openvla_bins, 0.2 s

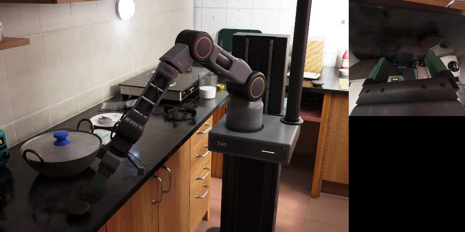R -232 190 1198, -53 80 29, -6 31 -95, 87. Base. Camera 672, 0 -94 -34

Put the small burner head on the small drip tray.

124 144 100 131 104 125 235 128 128 128
